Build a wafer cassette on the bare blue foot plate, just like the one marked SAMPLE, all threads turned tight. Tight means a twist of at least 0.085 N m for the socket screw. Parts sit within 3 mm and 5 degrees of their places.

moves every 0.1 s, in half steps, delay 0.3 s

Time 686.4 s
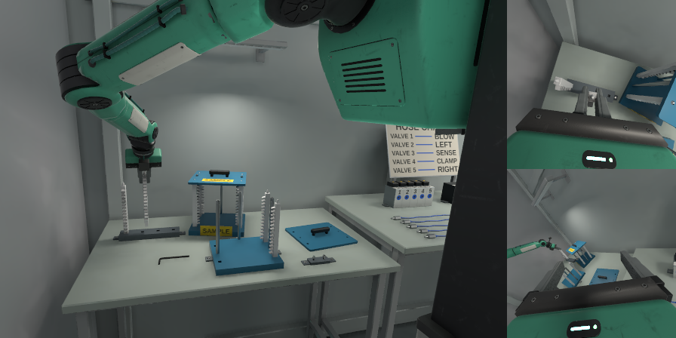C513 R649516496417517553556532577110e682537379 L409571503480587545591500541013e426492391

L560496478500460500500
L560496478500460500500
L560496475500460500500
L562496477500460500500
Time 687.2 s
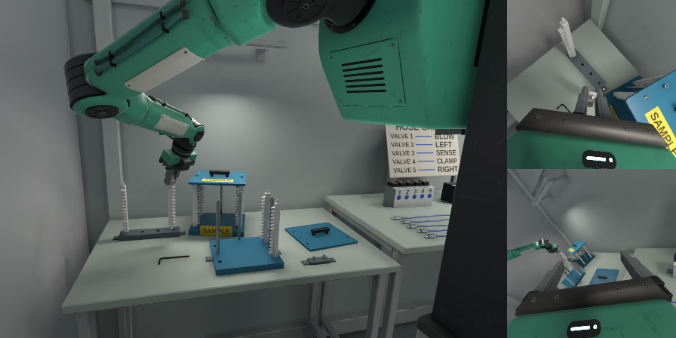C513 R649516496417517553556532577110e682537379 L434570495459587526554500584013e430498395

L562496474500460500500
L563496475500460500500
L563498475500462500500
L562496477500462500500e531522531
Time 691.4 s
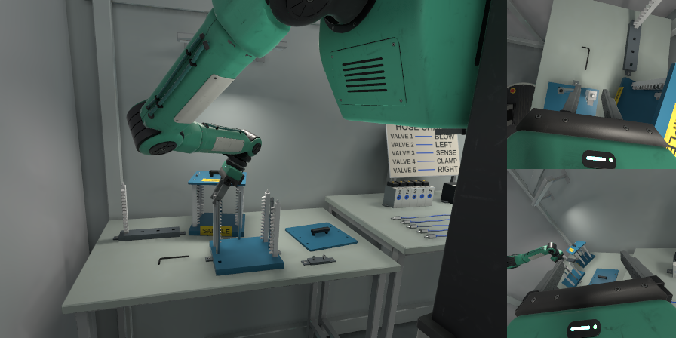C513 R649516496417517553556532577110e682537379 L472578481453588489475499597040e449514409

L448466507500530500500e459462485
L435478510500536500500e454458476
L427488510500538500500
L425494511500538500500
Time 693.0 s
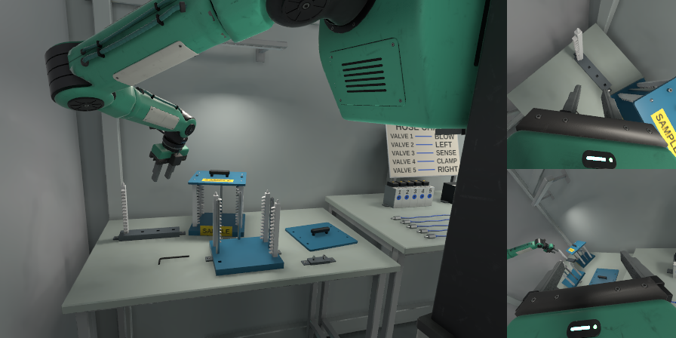C513 R649516496417517553556532577110e682538379 L422565491464588532565499576040e423491385

L430504507500540500500
L431504508500540500500
L435504510500538500500
L444504508501532502500
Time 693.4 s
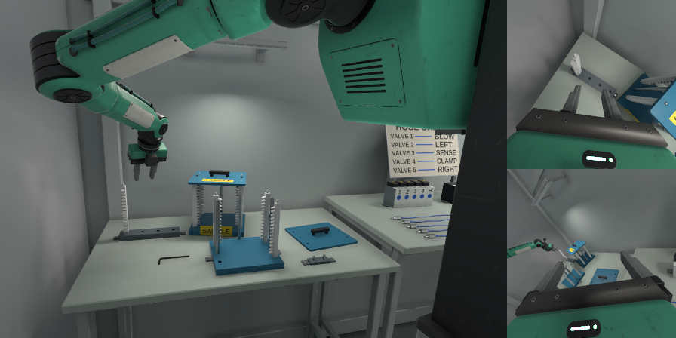C513 R649516496417517553556532577110e682537379 L407566493474588541584500554040e422488382

L457502505501526502500
L472500500500518500500
L487498500500510500500
L497498500
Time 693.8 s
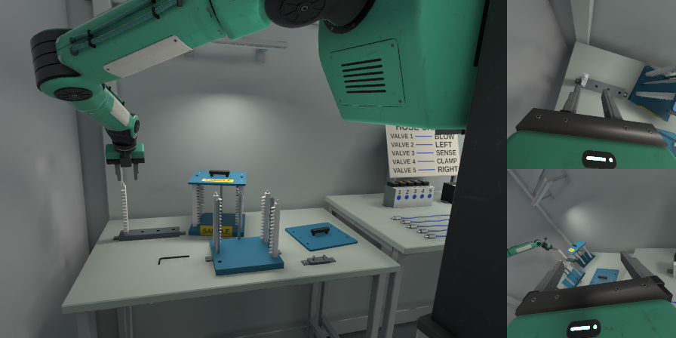C513 R649516496417517553556532577110e682537379 L394568495485587546595500532040e422489384

hold
hold
hold
hold
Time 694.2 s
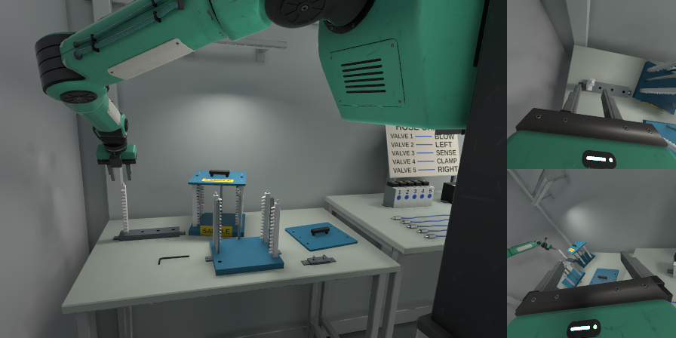C513 R649516496417517553556532577110e682537379 L391568495488587547597500526040e423489385

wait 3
L501506502
L500514506e507504518
L499526511
L496530514501500502500
L499538517501502502500
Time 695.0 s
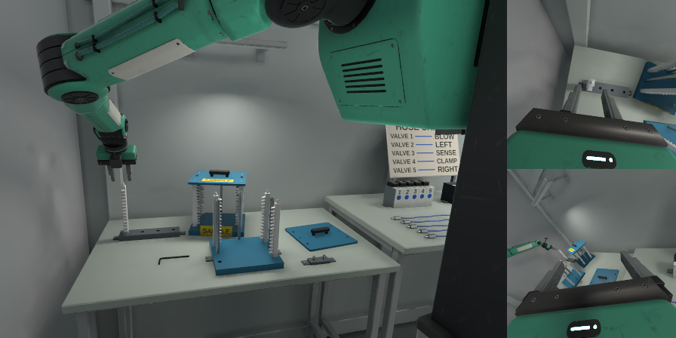C513 R649516496417517553556532577110e682537379 L391570496488587547597500525040e423490387

L496536517
L497532515
L498526513
L499518508
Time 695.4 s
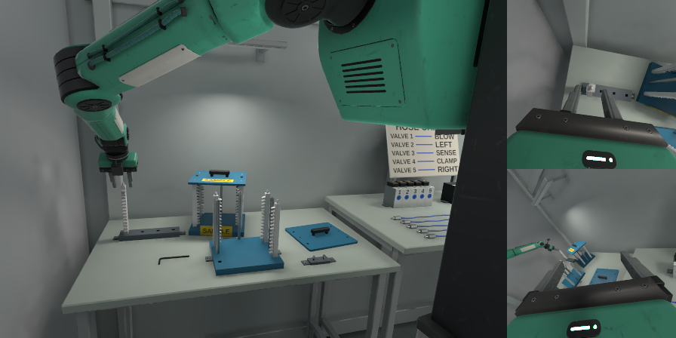C513 R649516496417517553556532577110e682537379 L390577500488587548597500525040e427494393

L500510506
L500504503
L502500499
hold
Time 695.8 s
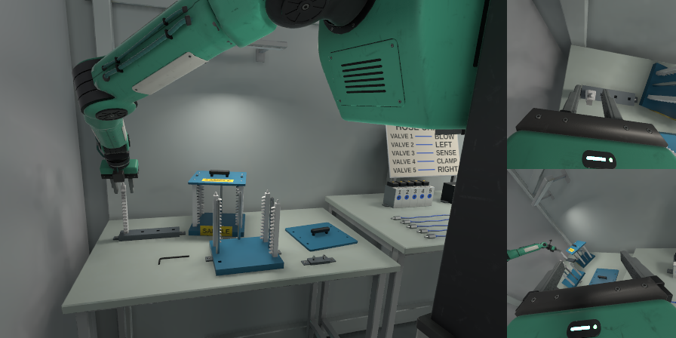C513 R649516496417517553556532577110e682537379 L389582502488587548597500525040e431497398

L500496497502500499460
hold
L502498499500500500500
hold
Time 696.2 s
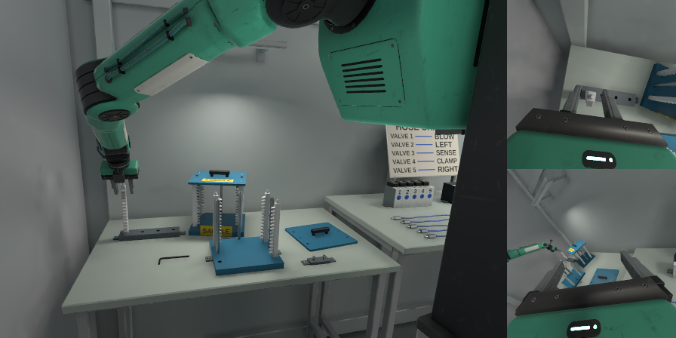C513 R649516496417517553556532577110e682537379 L389582503488587548597500525030e431498398

hold
hold
L500494497
L500486497
L502472499
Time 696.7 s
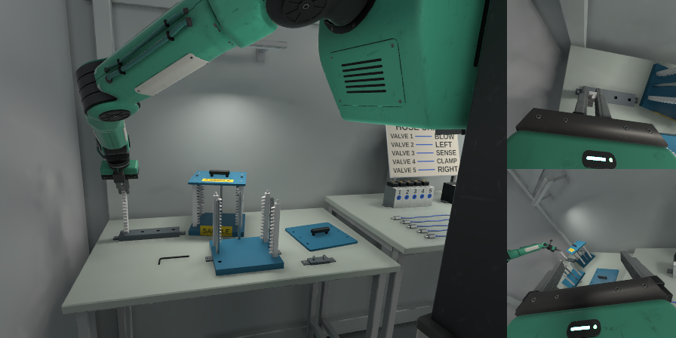C513 R649516496417517553556532577110e682537379 L389582503488587548597500525013e431498398

L505462496
L512458492500494500500
L524460485500488500500e475468471
L542468475500480500500
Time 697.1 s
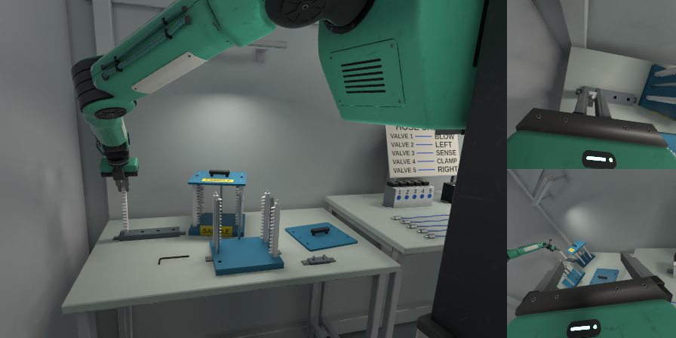C513 R649516496417517553556532577110e682537379 L389578502488587548597500525013e429495396

L554478465500472500500
L569488457500466500500
L576492454500462500500
L578494453502460499500
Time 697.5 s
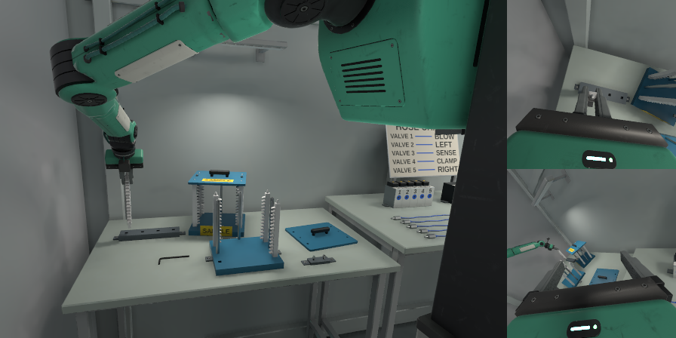C513 R649516496417517553556532577110e682537379 L397571498481587546593500538013e424489388

L578494453502458499500
L576494454499460498500
L575496452499460498500
L576496451500460500500
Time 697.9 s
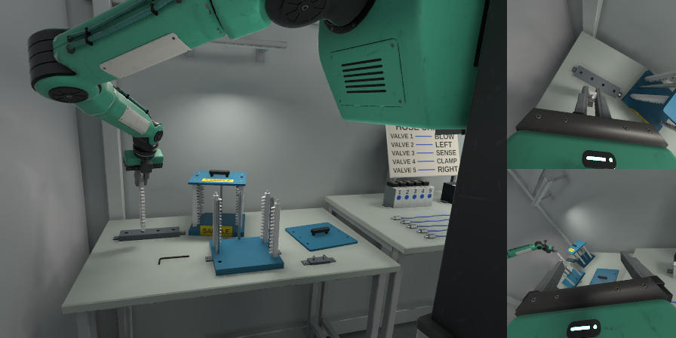C513 R649516496417517553556532577110e682537379 L412570488469587539578500562013e422489380

L579496451500460500500e508516506
L579494451499460498500e510516515
L579496451499460498500e511520517
L579496451500458500500e516526518
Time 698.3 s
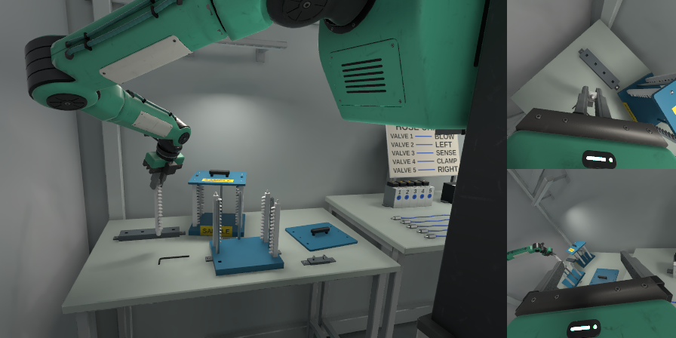C513 R649516496417517553556532577110e682537380 L428570479460587529558500582013e422493379

L579496451500460500500
L579496451499460498500
L581496450497460500500
L581496450497460500500
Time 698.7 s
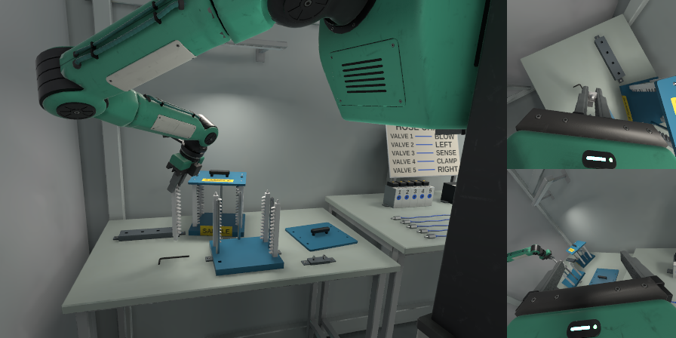C513 R649516496417517553556532577110e682537379 L444569469454587516532499595013e425497382

L581496453500460500500e529536528
L579498460500460500500e531536531
L578500468500462500500
L567506483499468498500
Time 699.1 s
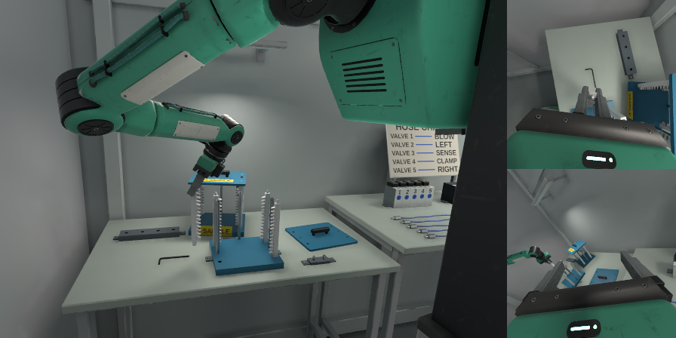C513 R649516496417517553556532577110e682537379 L461568459451587502504499600013e430505386

L553512494499474498500
L534518500500482500500
L518516503500490500500
L507512502
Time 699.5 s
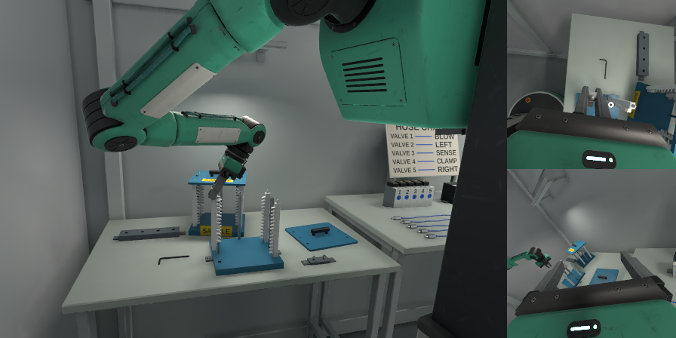C513 R649516496417517553556532577110e682537379 L475569455453588490480500598013e438513392

L502506499500500500500
hold
hold
L499498498
